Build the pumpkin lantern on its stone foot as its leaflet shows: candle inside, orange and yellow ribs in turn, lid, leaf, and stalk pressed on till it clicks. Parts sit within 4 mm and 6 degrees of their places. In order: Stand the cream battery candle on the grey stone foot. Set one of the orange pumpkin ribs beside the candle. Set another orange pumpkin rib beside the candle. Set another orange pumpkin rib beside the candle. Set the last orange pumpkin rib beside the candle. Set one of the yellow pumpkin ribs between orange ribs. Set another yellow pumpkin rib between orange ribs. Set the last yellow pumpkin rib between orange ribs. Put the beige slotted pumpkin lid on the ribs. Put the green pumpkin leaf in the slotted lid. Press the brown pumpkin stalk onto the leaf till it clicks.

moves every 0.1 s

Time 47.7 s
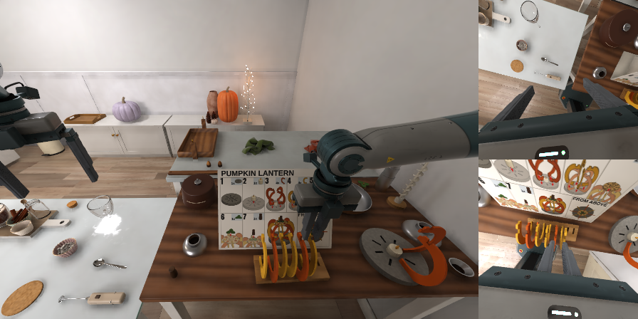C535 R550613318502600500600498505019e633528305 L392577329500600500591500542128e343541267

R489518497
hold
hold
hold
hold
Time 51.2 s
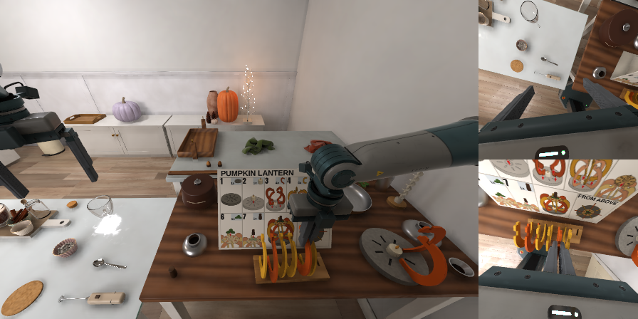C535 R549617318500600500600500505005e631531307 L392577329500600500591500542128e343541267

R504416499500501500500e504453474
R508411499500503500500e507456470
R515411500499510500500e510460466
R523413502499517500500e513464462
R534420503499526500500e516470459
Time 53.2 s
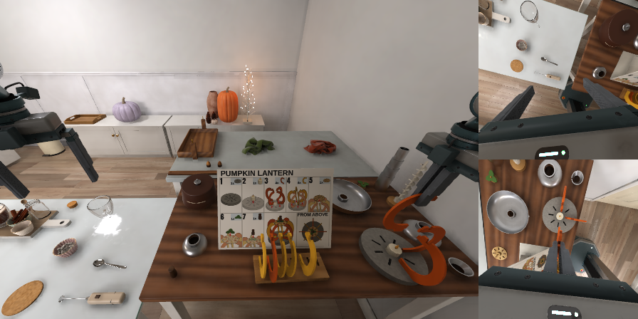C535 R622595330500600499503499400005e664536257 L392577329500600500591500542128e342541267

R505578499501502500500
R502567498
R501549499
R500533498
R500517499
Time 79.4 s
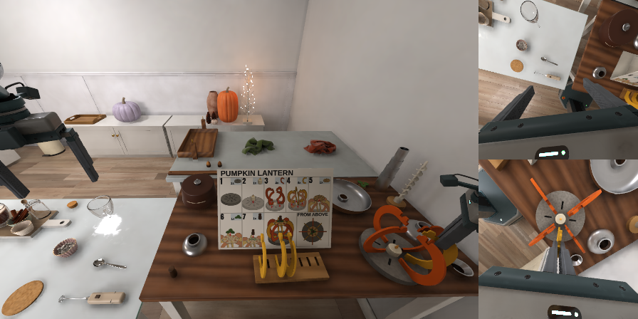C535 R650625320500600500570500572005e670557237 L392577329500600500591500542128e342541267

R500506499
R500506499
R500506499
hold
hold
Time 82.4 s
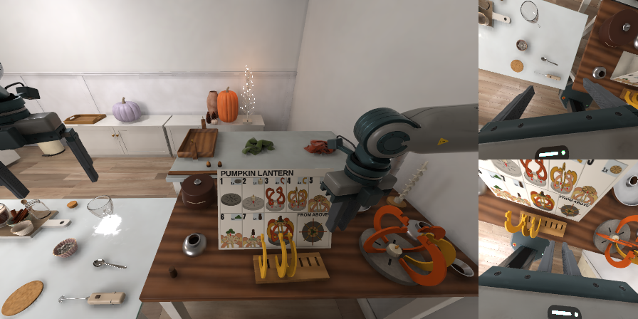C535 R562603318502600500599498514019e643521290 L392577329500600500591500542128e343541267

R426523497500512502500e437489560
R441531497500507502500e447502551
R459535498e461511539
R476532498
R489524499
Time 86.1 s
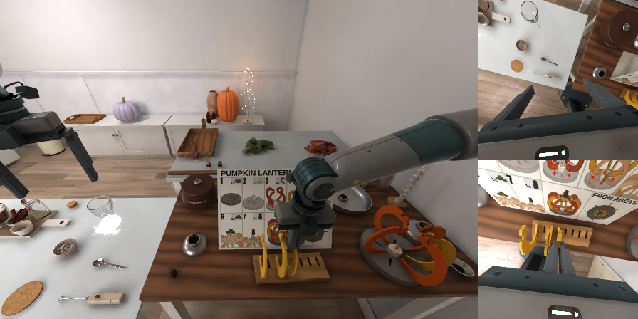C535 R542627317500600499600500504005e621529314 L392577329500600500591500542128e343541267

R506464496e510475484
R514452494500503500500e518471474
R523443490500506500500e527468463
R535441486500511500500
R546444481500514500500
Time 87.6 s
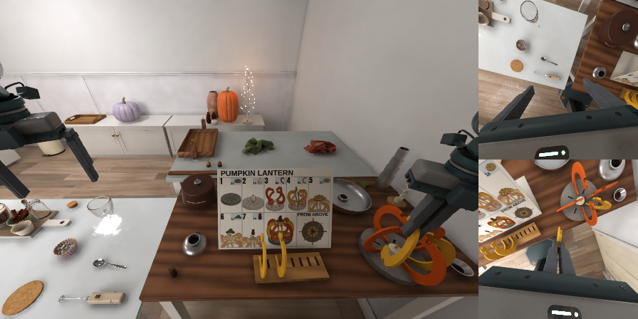C535 R605595310498600499584501446005e666538251 L392577329500600500591500542128e342541267

R568543525500519498500
R559550522500515498500
R544553516501509498500
R531552511
R518542506
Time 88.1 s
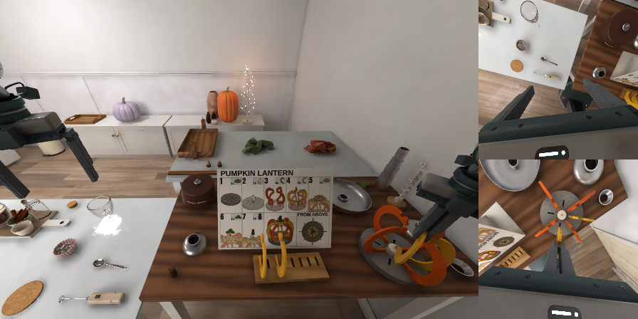C535 R626614318499600499572500431005e669548245 L392577329500600500591500542128e342541267

R509531502
R503518500
hold
hold
hold
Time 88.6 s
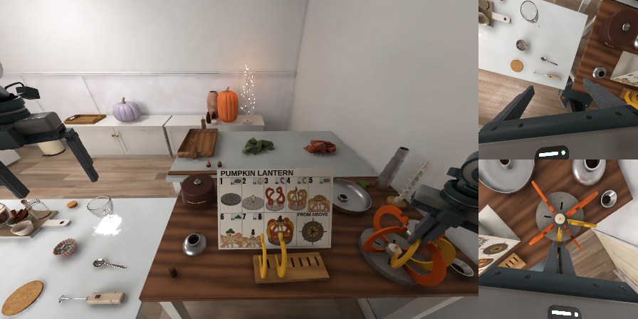C535 R628622319500600500572500431005e669551244 L392577329500600500591500542128e342541267

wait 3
R499499499
hold
hold
R499500500
R498502500
R498504500
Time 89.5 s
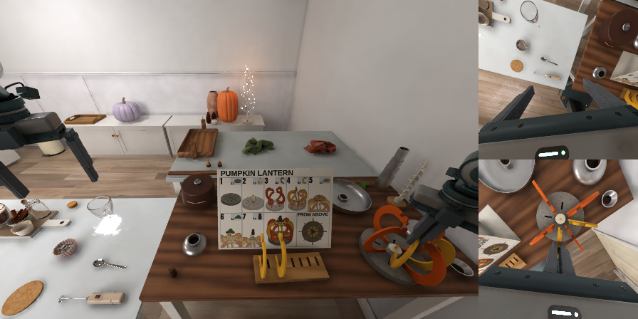C535 R628623319500600500572500431005e669550245 L392577329500600500591500542128e342541267

R498504499
R499504499
R499503499
R500503499
R500503499
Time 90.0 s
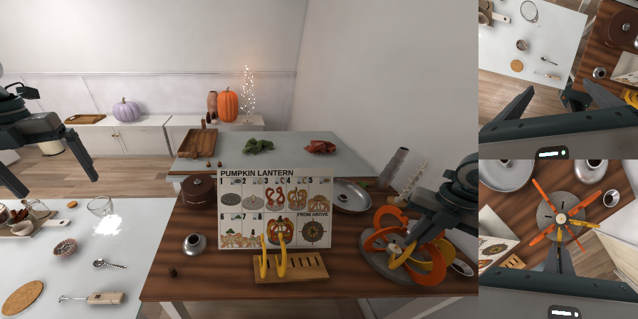C535 R628624319500600500572500431005e669551245 L392577329500600500591500542128e342541267

R500504499
R500505499
R500506499
R500506499
R500506499
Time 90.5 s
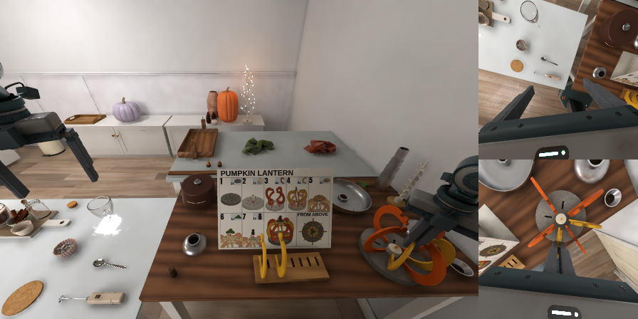C535 R628627319500600500572500431005e669551245 L392577329500600500591500542128e342541267

hold
hold
hold
R500500499500500500523
hold
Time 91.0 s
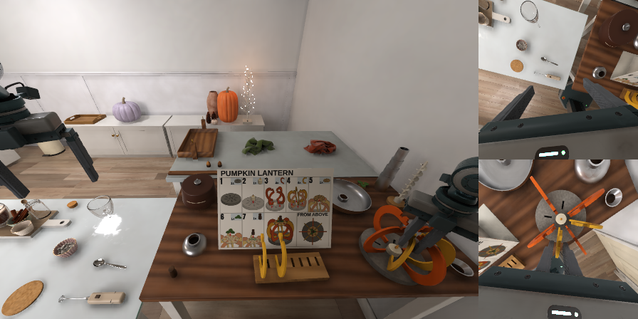C535 R628628319500600500572500431028e669551246 L392577329500600500591500542128e342541267

R500500499
hold
hold
R499493499
R499484499
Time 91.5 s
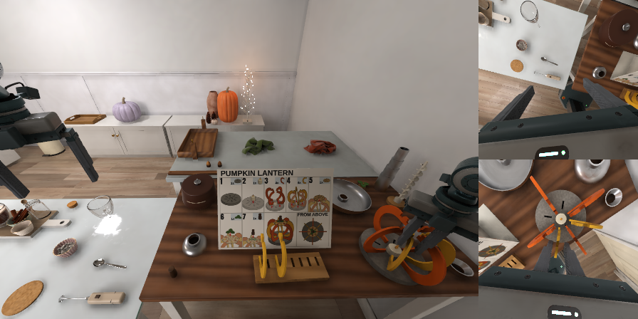C535 R628627319500600500572500431028e669551246 L392577329500600500591500542128e342541267

R495467499
R490452499
R475444498500496500500
R459443498500492500491
R440449498500485500500e487462535
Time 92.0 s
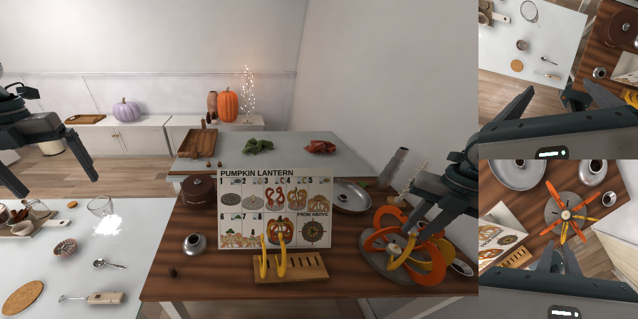C535 R619608319500600500575500434019e668547248 L392577329500600500591500542128e342541267

R425456498499479500500e481454546
R414465498499475500500e474449555
R409473497499473500500e467451562
R406484496500472501500e459454566
R405494496500472501500e451459571
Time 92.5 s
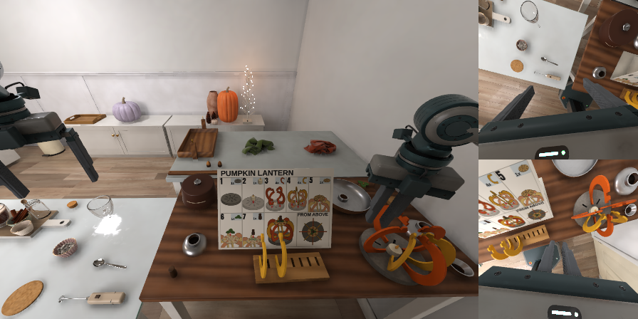C535 R586596319501600500593499463019e658528269 L392577329500600500591500542128e343541267

R404506496499472501500e444466576
R405516496499472502500e437476578
R407525497499474502500e431485578
R410532497500477502500e427494575
R422537497500483502500e430503566
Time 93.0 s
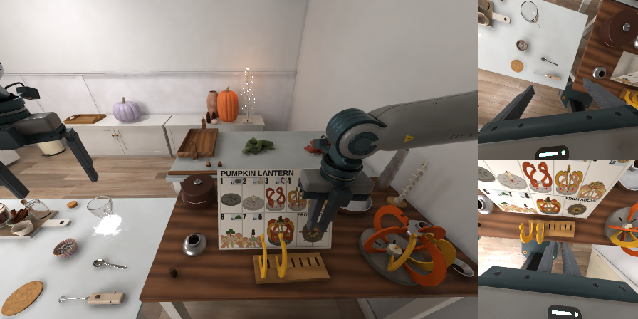C535 R549604318502600500600498498019e632517299 L392577329500600500591500542128e343541267

R436540496500489502500
R457537497
R476531498
R490520499
R497510499
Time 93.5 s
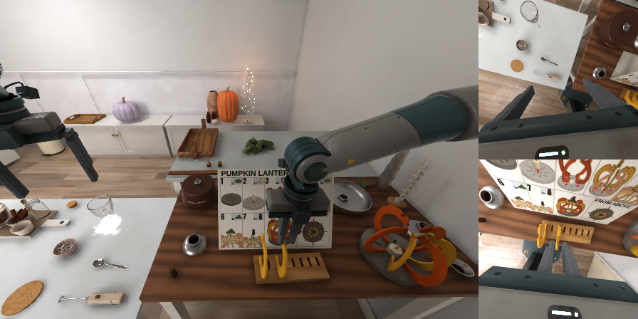C535 R535616317501600499600499505019e615521315 L392577328500600500591500542128e343541267

hold
hold
hold
hold
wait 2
R502500498
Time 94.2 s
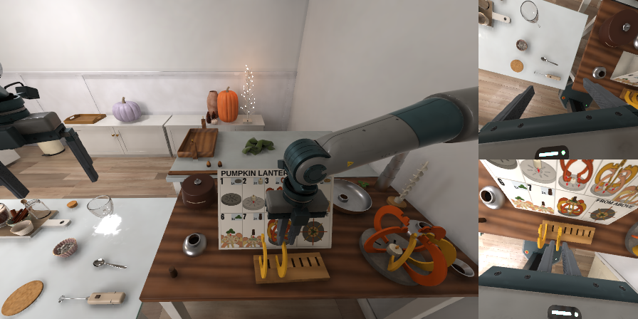C535 R535617317500600500600500505019e615522315 L392577329500600500591500542128e343541267

hold
R502500498
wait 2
R502505499
R501512499
R501522499
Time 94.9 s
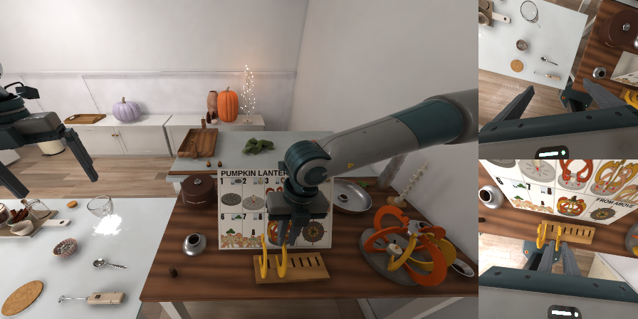C535 R535618317500600500600500505019e615523316 L392577329500600500591500542128e343541267

R501527499
R501527499e496517509
R501521499
R501513499
hold
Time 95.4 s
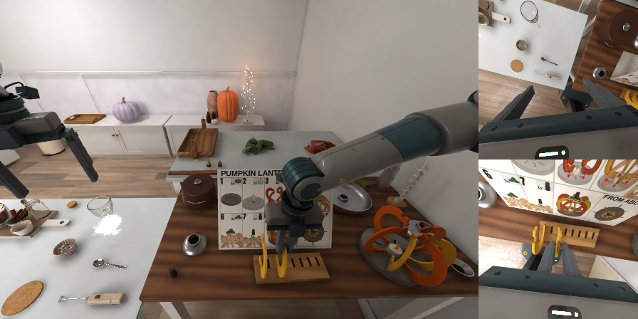C535 R535628317500600499600500505019e614529318 L392577329500600500591500542128e343541267

hold
hold
R501500499500500500481
hold
hold
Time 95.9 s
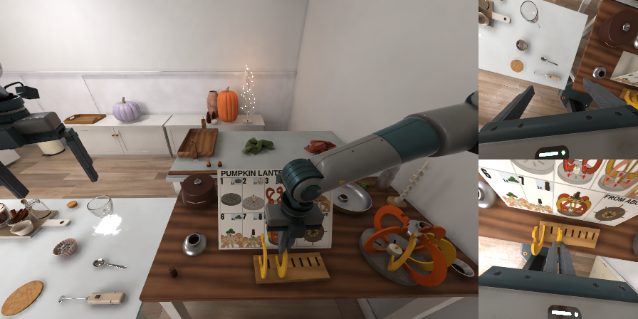C535 R535628317500600500600500505005e614529319 L392577329500600500591500542128e343541267

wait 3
R501494499
R501486499
R501470499
R501455499
R501435499e507460478
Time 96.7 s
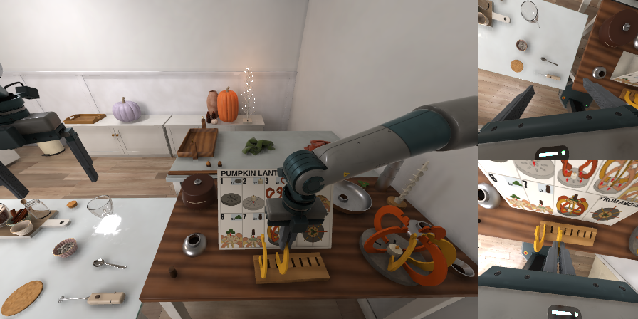C535 R535621317500600500600500505005e615525316 L392577328500600500591500542128e343541267

R501421499e508453472
R503411499e509451467
R507409499500499500500
R523415502500494500500
R542425506499487500500
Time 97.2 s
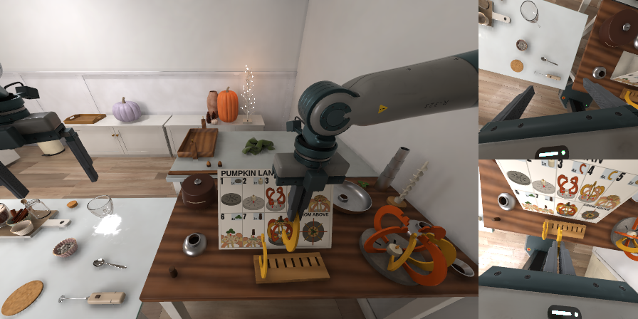C535 R537588318500600501600500506005e620507303 L392577329500600500591500542128e343541267

R563441511499473500500
R578455515499461500500
R584467516500452499500
R584475516500448499500
R583481515500446498500
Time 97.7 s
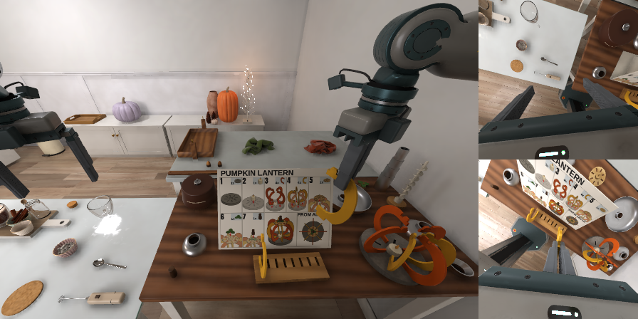C535 R564569324499600500585501553005e641515288 L392577329500600500591500542128e342541267

R582486515500446498500
R582491516500446498500
R582497516500447499500e529533473
R581502516500447499500e525529473
R580507515501448499500
